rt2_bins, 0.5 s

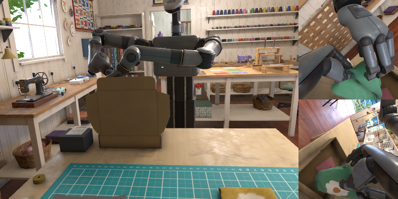R 463 -241 213, 49 8 -87, -16 99 1, 52, tips 17 13 124, 27 81 125, 6 81 124, -16 81 121. L 528 -240 226, 0 -5 -100, 1 100 -5, 0, tips 16 -37 125, 24 -53 125, 6 -52 126, -13 -47 121. Base. Camera 1529 218 470, -93 -26 -24, -26 97 -4

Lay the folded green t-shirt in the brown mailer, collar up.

0 131 129 123 128 128 128 123 128 131 128 128 126 128 128 126 128 128 126 128 128 128 128 128 128 128 255 128 128 128 128 128 128 128 128 128 128 128 128 128 128 128
